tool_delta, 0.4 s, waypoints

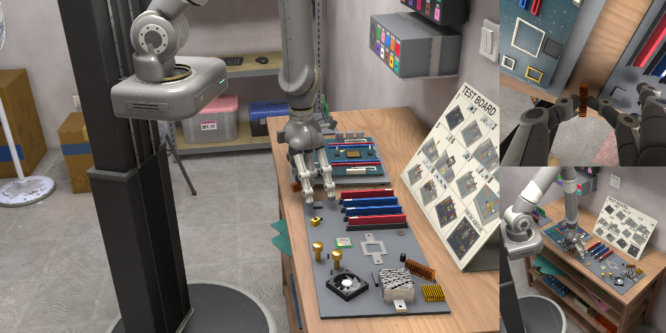R 95 664 1205, 0 100 0, 36 0 -93, 7, tips 0 -16 175, 30 99 175, 0 15 177, -30 100 175. Base. Camera 717, -3 46 89, 100 7 0

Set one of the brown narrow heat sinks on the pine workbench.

R500498515497500499493t500521490i500500500m500467483r500500500 B500500500
